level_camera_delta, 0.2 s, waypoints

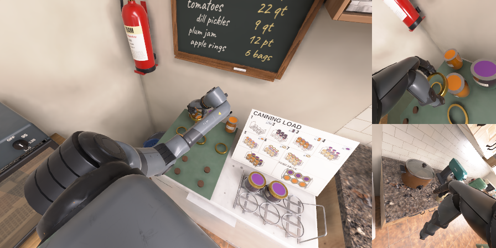R 626 297 -112, 2 100 0, 97 -2 25, 96, tips 17 -13 122, 29 106 123, 6 107 125, -18 107 121. L 65 575 579, -1 100 -1, 69 0 -73, 66, tips 17 -5 124, 27 -88 125, 6 -88 124, -14 -43 56. Base. Camera 740, 0 75 66, 100 0 0

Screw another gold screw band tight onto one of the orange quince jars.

R500500499 L500500500500500500485t501483500i499508500m500508500r500500500
